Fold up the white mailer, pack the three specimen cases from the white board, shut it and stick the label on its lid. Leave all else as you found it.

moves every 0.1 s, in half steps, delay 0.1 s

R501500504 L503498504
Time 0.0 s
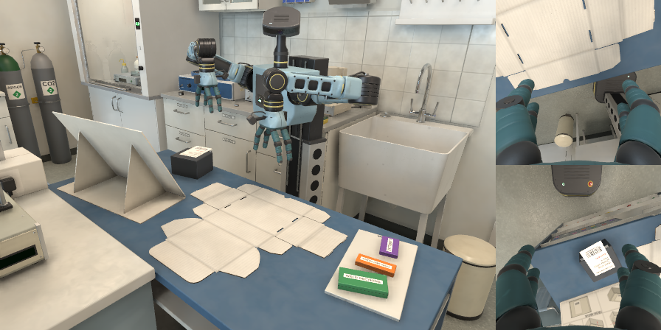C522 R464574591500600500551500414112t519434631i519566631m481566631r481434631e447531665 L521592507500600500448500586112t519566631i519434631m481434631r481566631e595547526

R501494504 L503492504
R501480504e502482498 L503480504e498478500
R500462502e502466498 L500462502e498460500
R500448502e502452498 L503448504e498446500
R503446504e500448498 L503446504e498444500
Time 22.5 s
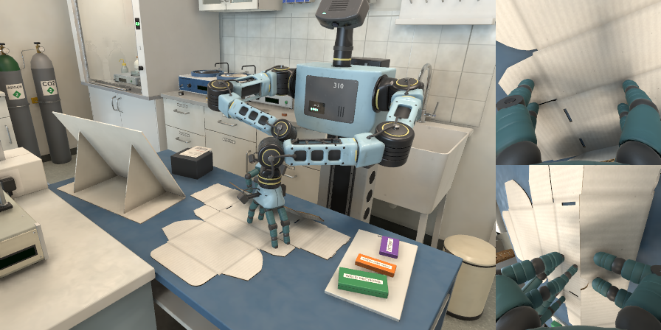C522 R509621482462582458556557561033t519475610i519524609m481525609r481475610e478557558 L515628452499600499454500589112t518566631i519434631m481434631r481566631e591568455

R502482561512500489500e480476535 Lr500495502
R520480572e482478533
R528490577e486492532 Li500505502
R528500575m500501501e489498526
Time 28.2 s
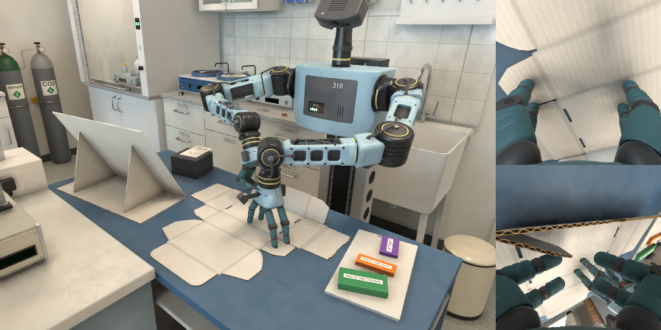C522 R513617490519584449574454452034t519475610i519525609m481525609r481475610e469564586 L515628452499600500454500589112t518566631i519434631m481434631r481566631e591568455

hold
hold
Lt500497502i500507503
R497500500 Lm500510504
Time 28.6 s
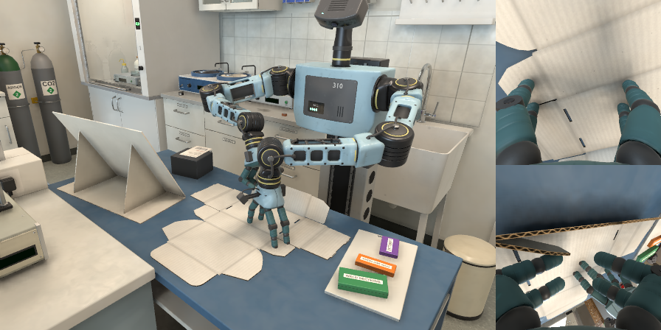C522 R514617490518584449574455451033t519475610i519525609m481525609r481475610e470565585 L515628452499600500454500589112t518566631i519434631m481434631r481566631e591568455

R476494498500498497500
R452490495497498494500 Lt500497501m500510503
R433488502t500499500
R427490516 Lr500492502
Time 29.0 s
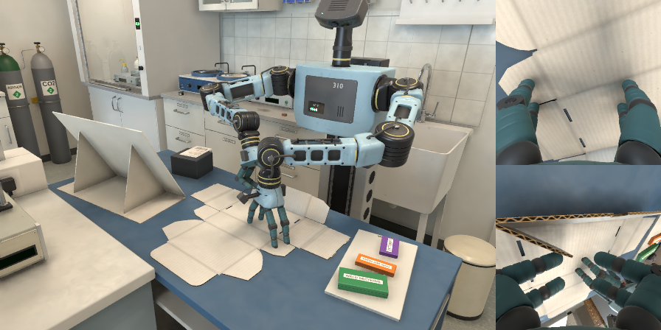C522 R510617489520584449574453452033t519476610i519525609m481525609r481475610e469564587 L515628452499600500454500589112t519566632i519434631m481434631r481566631e592568455

R434494531
R439498543
R426502544501498499500
R408506533509496497500
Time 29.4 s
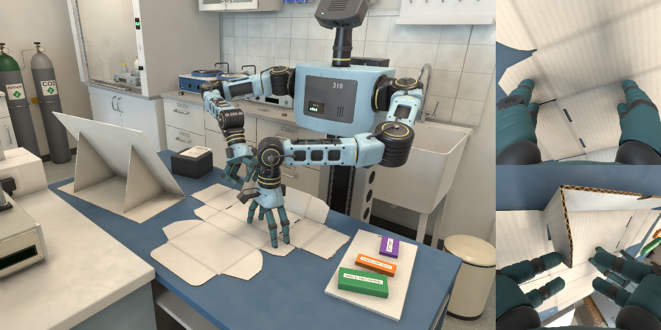C522 R499616494521583448574452452034t519475610i519525609m481525609r481475610e469563595 L515628452499600499454500589112t519566631i519434631m481434631r481566631e592568455

R392516499517490495500
R391524462524486491500e499498425 Li500508502r500493503
R394530432529482490500 Lt500497500
R398532420532482490500
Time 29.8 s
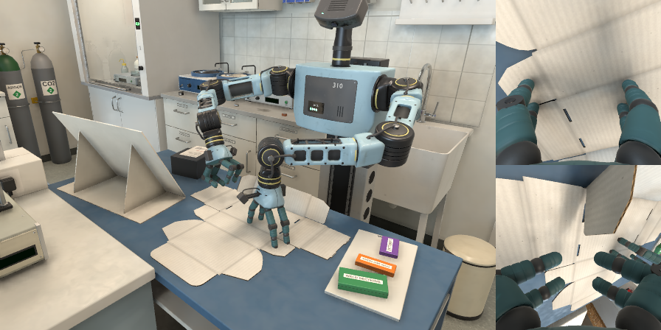C522 R485618496525586455574454452034t519475610i519525609m481525609r481475610e469562596 L515628452499600499454500589112t519566631i519434631m481434631r481566631e592568455

R407542420532484490500
R421552429527486491500
R449556451519490494500
R478550474 Lt500497502
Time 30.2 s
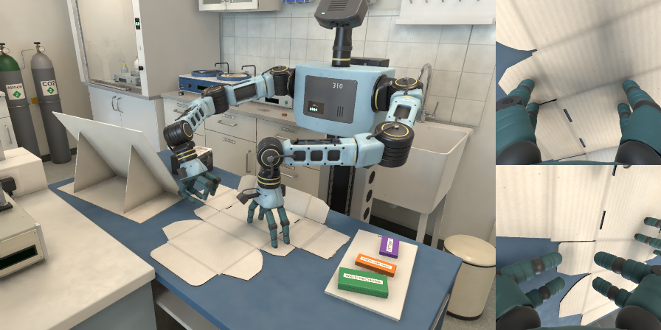C522 R469624484534590473576456452034t519475610i519525609m481525609r481475610e473564571 L515628452499600500454500589112t519566630i519434631m481434631r481566631e591568455

R498536489
R506520492 Lm500509504r500491504
R512508489 Li500507503
R516502485
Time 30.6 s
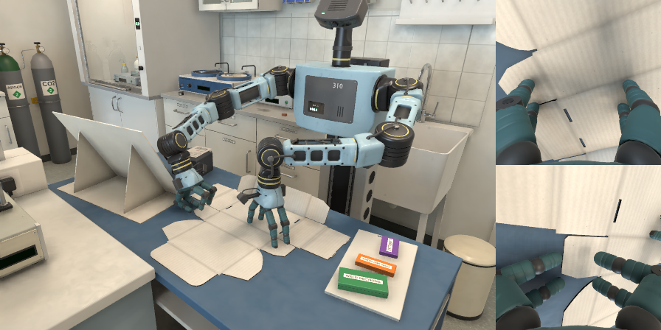C522 R466630481537590478577457452034t519475610i519525609m481525609r481475610e478566561 L515628452499600500454500589112t519566631i519434631m481434631r481566631e592568455

R515500486
R510498490 Lr500492503
R510492490 Lm500510503
R510482490 Lr500492502
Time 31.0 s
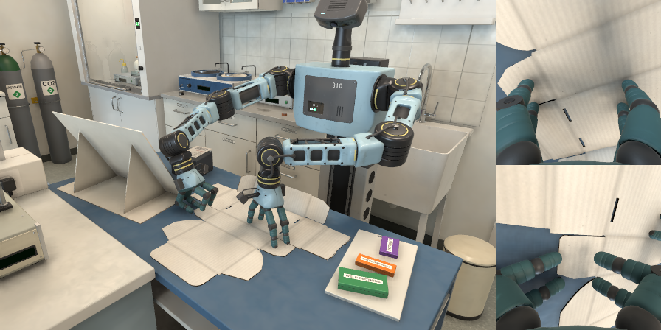C522 R467630480536591478577458452035t519474610i519525609m481525609r481475610e478566560 L515628452499600500454500589112t519565631i519433631m481433631r481566632e592568455

R512468486500502500500t500502499
R516456482500504500500 Lr500493502
R521448472499512499500t500503498 Lt499498501m500511503
R525448463499520499500
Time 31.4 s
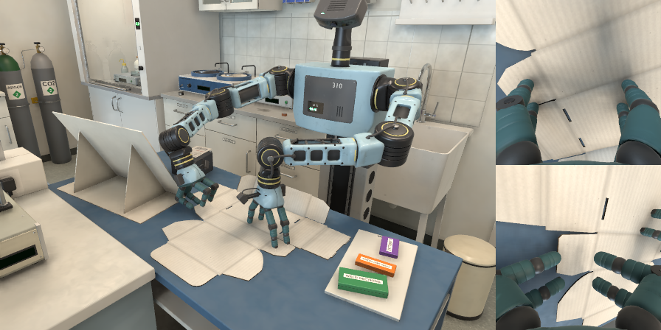C522 R468626479535591478577458451036t519473611i519525609m481525609r481475610e478565561 L515628452499600500454500589112t519565631i519433631m481433631r481565631e592568455

R533452453499526499500t500503497e499474487 Li500509503
R539462445499526499500 Lt500499500r500494502
R545476442497520497500t500501500
R549490447495512494500t500500501
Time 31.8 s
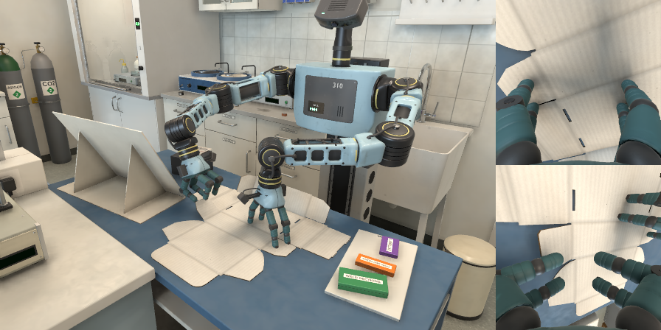C522 R473618472532591473570458442032t519476608i519525609m481525609r481475610e477561560 L515628452499600500453500588112t519565631i519434631m481434631r481565631e592568455

R547504454492506491500t500499501 Lt500499501
R548520458490502490500t500498501
R544532459490500490500
R544536462490500490500t500499501 Lm500509504
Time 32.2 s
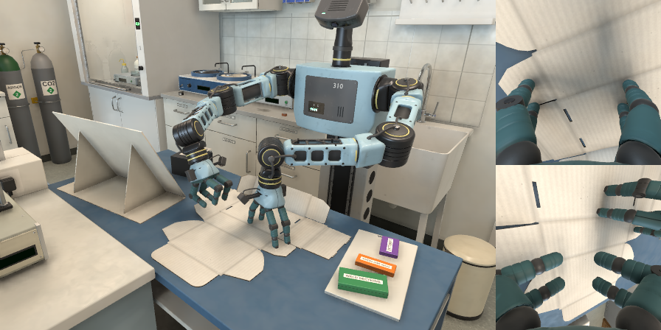C522 R479618465534589469566454441033t519476609i519525609m481525609r481475610e480562556 L515628452499600499453500588112t519566631i519434631m481435631r481566631e592568455

R537538466490500490500
R532542473492500491500
R521532481
L503522503
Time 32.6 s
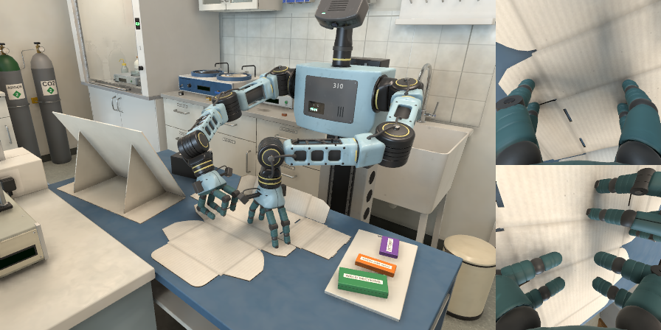C522 R486624459540585465563447443034t519475610i519525609m481525609r481475610e484566552 L515628452499600499453500588112t519566631i519434631m481434632r481566631e592568455

Lt499498500m500509503
hold
Li500507503
hold
hold
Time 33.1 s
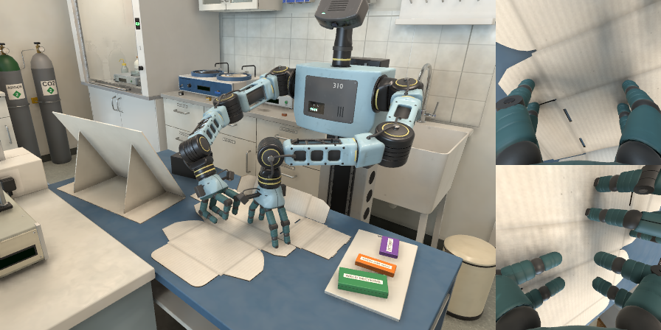C522 R487626458540584464563446444034t519475610i519525609m481525609r481475610e486567551 L515628452500600499453500588112t518566631i519434631m481434632r481566631e591568455

hold
R499500501 Lm500509502
Lt500499501
hold
Li500508502
Lm500508503r500494503
hold
Li500507502
Lr500493503
R491496508
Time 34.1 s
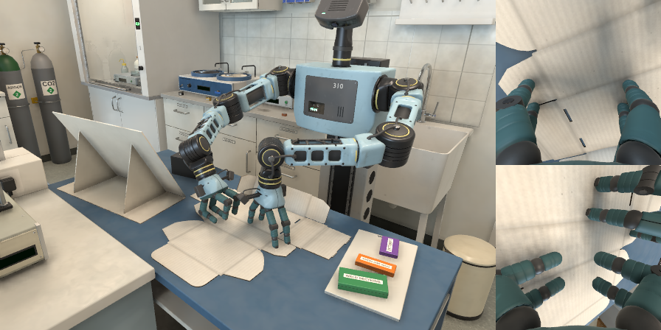C522 R487626458540584464563446444034t519475610i519525609m481525609r481475610e485567551 L515628452499600500453500588112t518566631i519435631m481435631r481566631e592568455

R477488519503500503500 Lt500498501
R456480538505496506500
R437472558510492510500 Lm500507503
R425474575511482512500e469470537 Li500506503r500493502
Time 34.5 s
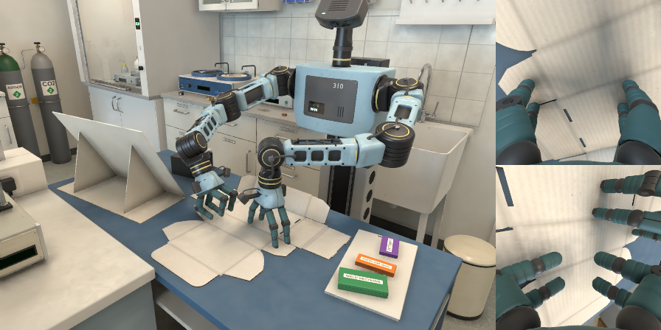C522 R483624462539585465564448444034t519475610i519525609m481525609r481475610e484567553 L515628452499600500453500588112t519566631i519434631m481435631r481566632e592568455

R420482588511472515500 Lt500498500
R427510586509470513500
R441546569508476509500
R466564543
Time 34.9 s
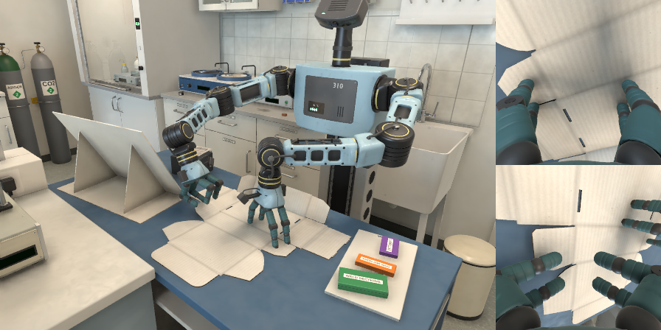C522 R472621474536589473573455449034t519475610i519525609m481525609r481475610e478563559 L515628452499600500453500588112t519565631i519434631m481434631r481566631e592568455

R492554512
R510528490501500501500 Lr500494502
R518504475501510501500
R518484470501516501500 Lt500499501
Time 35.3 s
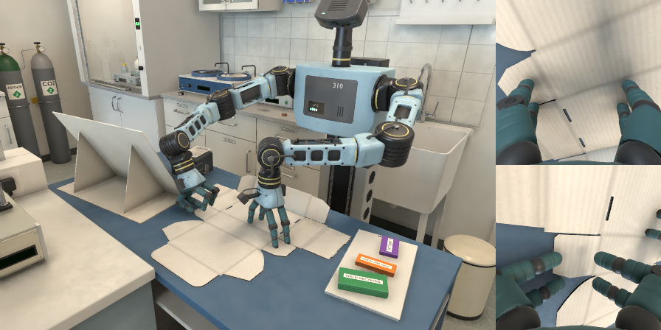C522 R468630478536590478577457452034t519475610i519525609m481525609r481475610e479566559 L515628452500600500453500588112t519565631i519433631m481434631r481566631e592568455

R517468471500520500500 Li500508502
R517458471500520500500 Lt500499501r500494502
R520456468500520500500
R527460464499516499500
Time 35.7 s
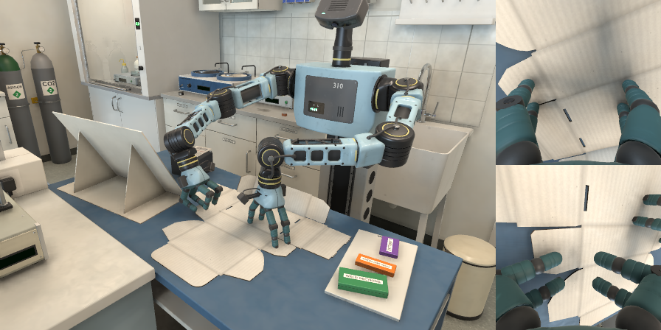C522 R471625473533591474572458444034t519475610i519525609m481525609r481475610e479565558 L515628452499600500453500588112t519566631i519434631m481434631r481566631e592568455

R535468462496510496500
R543480461493506493500e509492481 Lm500508502r500495502
R547490459492502491500
R547502459492500491500
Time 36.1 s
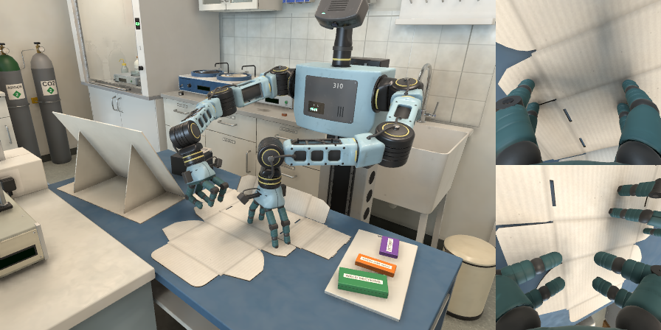C522 R477620467534589470567455441034t519475610i519525609m481525609r481475610e480563556 L515628452499600500453500588112t519566631i519434631m481434631r481566631e592568455

R544514459490500490500 Li500507503
R541526465490500490500
R535536470490500490500
R526534478493500493500 Lm500507503
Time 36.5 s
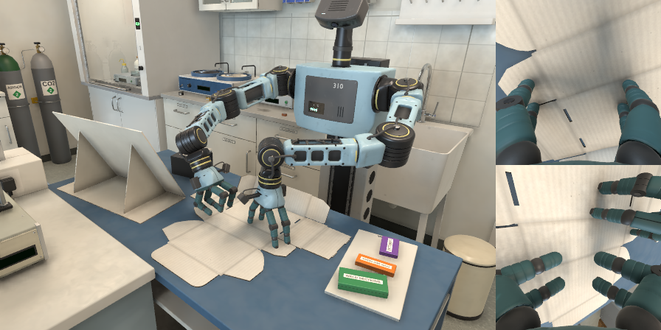C522 R484622461538586466565449443034t519475610i519525609m481525609r481475610e483564552 L515628452499600500453500588112t519566631i519434631m481434631r481566631e592568455

R516524485
hold
R503506497499500499500
R500502500
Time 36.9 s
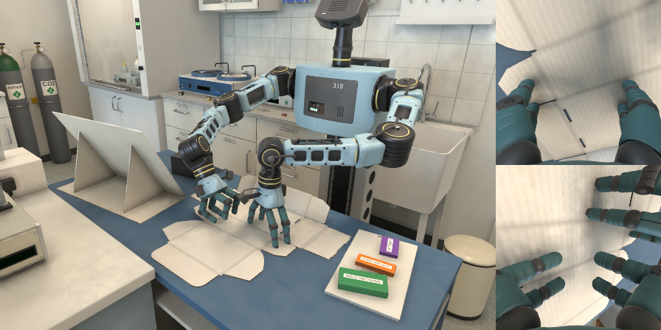C522 R487626458541584464563446445034t519475610i519525609m481525609r481475610e486567550 L515628452499600500453500588112t519566631i519434631m481434631r481566631e592568455

hold
Lr500494503
hold
R496500504
R478488520504500504500 Lt499498500r500494502
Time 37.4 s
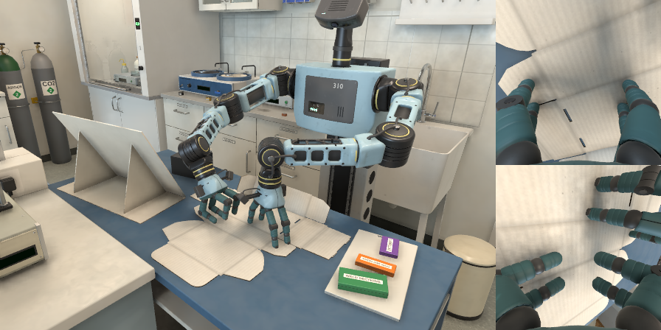C522 R487626458541584464563445445034t519475610i519525609m481525609r481475610e486567550 L515628452499600500453500588112t519566631i519434631m481434631r481566631e592568455

R455476539508500509500
R430474562511500512500 Li500506502
R412478579512498513500e459474547 Lm500507503
R413490592512482513500e466478545
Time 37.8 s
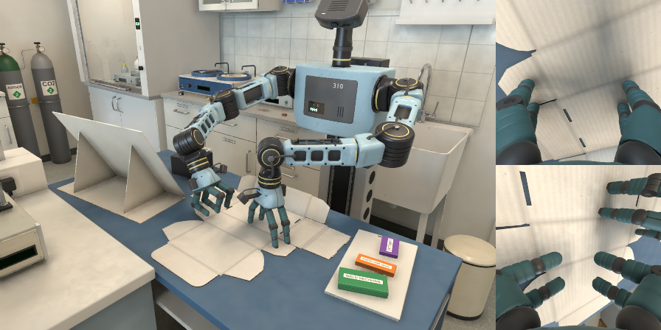C522 R479623465537587467566451443034t519475610i519525609m481525609r481475610e482566554 L515628452500600500453500588112t518566631i519434631m481434631r481566631e592568455

R423500593510466510500e476484533 Lt500499501m500507503
R445518573507466507500
R464534547
R482546522 Li500507503
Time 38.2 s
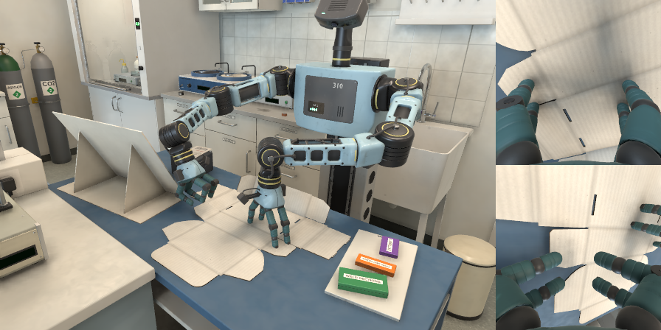C522 R468623478536590476576457451034t519475610i519525609m481525609r481475610e477563561 L515628452500600500453500588112t518566631i519434631m481434631r481566631e592568455

R493550510
R500538500 Lm500507502
R507524493
R516510485
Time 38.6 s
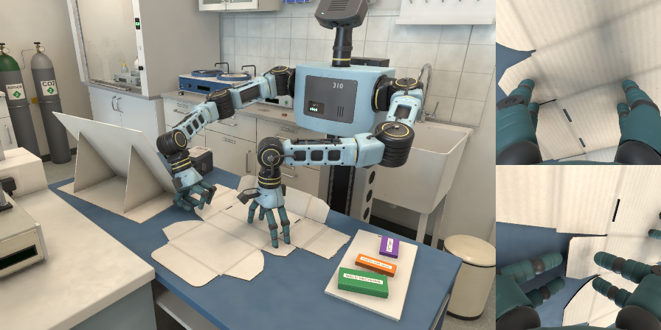C522 R466630480536590478577457453034t519475610i519525609m481525609r481475610e478566560 L515628452500600500453500588112t518566631i519434631m481434631r481566631e592568455

R522504477500502500500 Li500507502
R525500471500508500500
R521494470500516500500
R518478472500520500500
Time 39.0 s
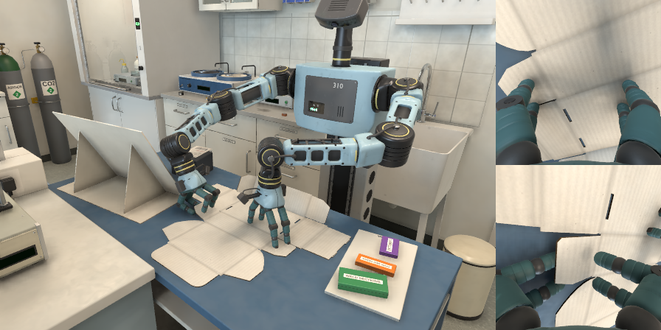C522 R469630477536591477576458451034t519475610i519525609m481525609r481475610e480566558 L515628452499600500453500588112t518566631i519434631m481434631r481566631e592568455

R515460472500520500500 Lr500495502
R519452471500518500500
R524454467500516500500
R531462463497512497500
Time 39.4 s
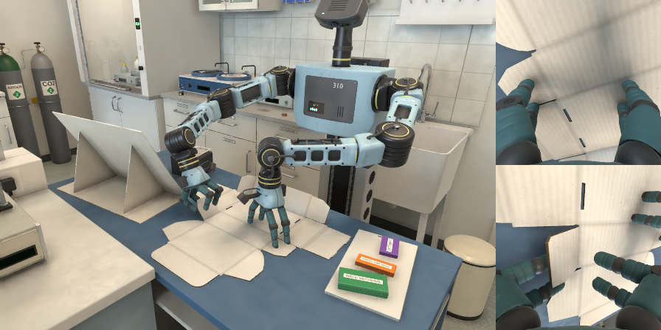C522 R472626473533591474571458444034t519474610i519525609m481525609r481475610e479565558 L515628452499600500453500588112t518566631i519434631m481434631r481566631e592568455

R537470460495508494500t500501499
R543484461492504491500e511494479
R545496461492500491500e516500477
R544508462492500491500
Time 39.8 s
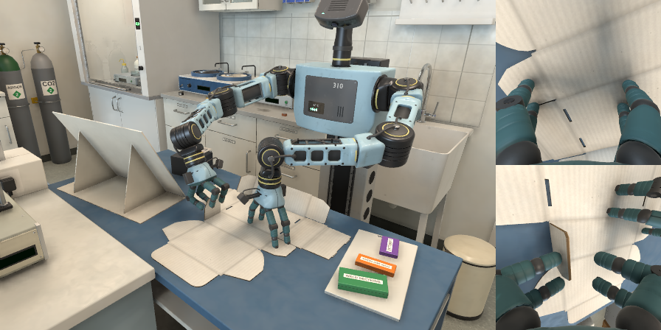C522 R478620466534589470567454441034t519475610i519525609m481525609r481475610e480563556 L515628452499600500453500588112t518566631i519434631m481434631r481566631e592568455

R542518463492500491500
R537528469490500490500t500501500
R531534474492500491500
R519528482493500493500 Lt500499501
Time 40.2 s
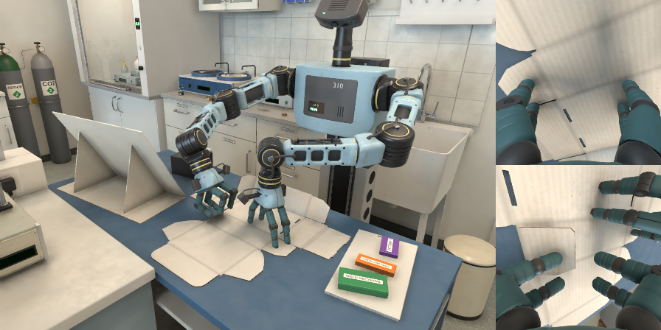C522 R484623461539586466564448444034t519475609i519525609m481525609r481475610e483565552 L515628452499600500453500588112t518566631i519434631m481434631r481566631e592568455

hold
R504508496
Rt500499500
Lr500495501
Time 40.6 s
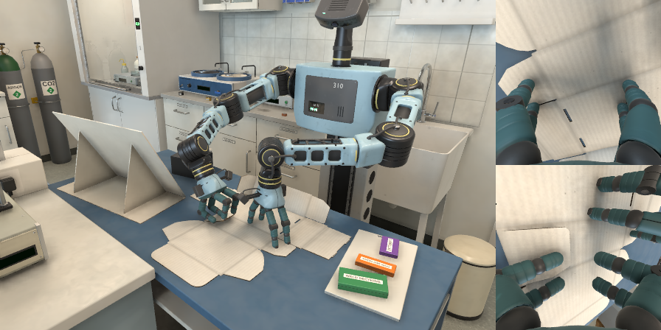C522 R486626459541584464563445445033t519476609i519525609m481525609r481475610e485567551 L515628452499600500453500588112t519566631i519434631m481434631r481566631e592568455

Lt500498500
R499498501501500501500t500499501
R491482508504500504500 Lr500495502
R481464515508500509500 Lm500506503
R468452527511500512500
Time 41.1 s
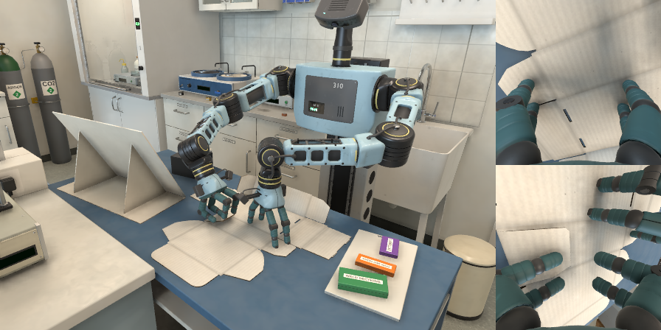C522 R486625459540584464563446445034t519475609i519525609m481525609r481475610e485567551 L515628452499600499453500588112t519566631i519434631m481434631r481566630e592568455

R456452538512500513500
R449462545511500512500
R449472550511500512500t500496503i500504504m500504504r500496503
R459466562514500515500t500485515i500517519m500517519r500483518e466468545 Li500506503
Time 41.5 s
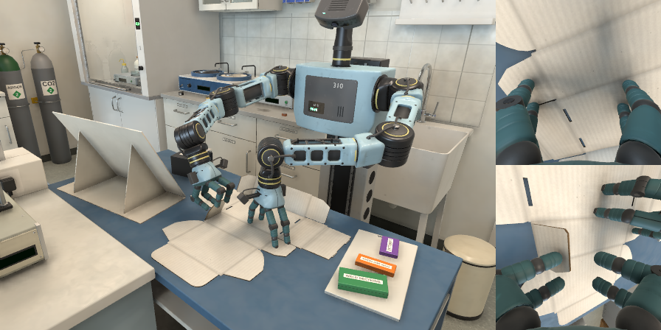C522 R480618464535589469567454442034t519475610i519525609m481525609r481475610e481562554 L515628452500600499453500588112t519566631i519434631m481434631r481566631e591568455

R480458576519500521500t500485520i500515520m500515520r500485520e460454554 Lm500507502
R517454583527500529500e464448552
R555462586535500538500t500495507i500507507m500507507r500493507e474444540 Li500507503
R582478585539500543500t500497502i500504503m500504503 Lt500499501e500508503
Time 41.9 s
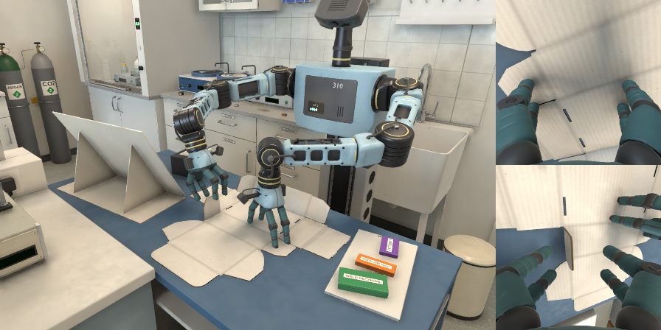C522 R475612475525594477571466438065t519459629i519540628m481540628r481460628e475556563 L515628452500600499453500588112t519566631i519434631m481434631r481566631e592568455

R593500586538500541500
R585536577530500529500 Li500507502r500495503
R570572566519500518500 Li500507502
R545594546
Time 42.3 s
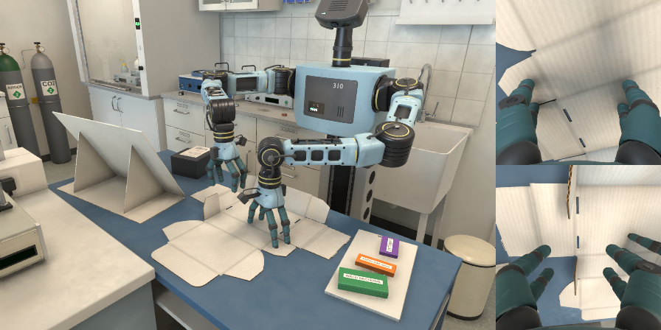C522 R488611489503600496575495434072t519456631i519544631m481544631r481456631e473549566 L515628452499600499453500589112t519566631i519434632m481434631r481566631e592568455

R526598528 L503520503r500495502
R512586513 L503504503t500498501
R505568506 L503486503t500493501i500509501m500509501r500491501
R504542502 L503464503t500488500i500513500m500513500r500487500
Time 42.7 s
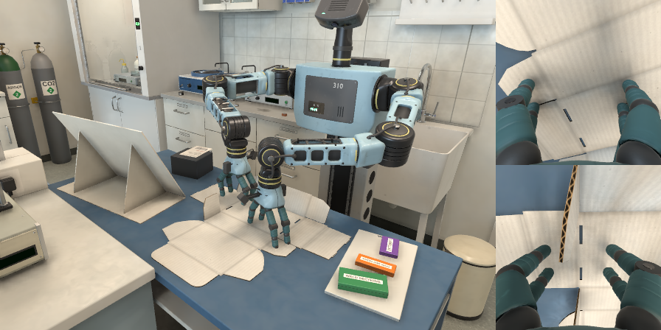C522 R493625495500600500575500434072t519456631i519544631m481544631r481456631e473555567 L515628452499600500454500589112t519566631i519434631m481434631r481566632e592568455

R501526501r500501500 L504446502r500489499
L502452493504498502500t500491499i500509499m500509499r500492499
L503472483507496505500t500490499i500509499m500510499r500491499
L504490477510496505500t500489497i500510497m500511496r500489498
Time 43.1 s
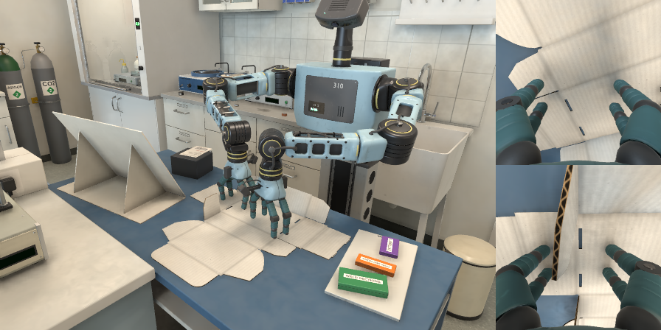C522 R494627495500600500575500434072t518455631i519543631m481543631r481455631e473556567 L516622452499600500454500589090t519553631i519447632m481447632r481553631e592566454

Rt500501501r500503501 L505496476511496506500t500488490i500511491m500511490r500489493
Rm500501501 L505500476511496506500t500483483i500515485m500517483r500486486
Ri500501501 L507500475511496506500t500486484i500515483m500515484r500484483
Rm500502501 L507502475511496506500t500490489i500512487m500511488r500487486
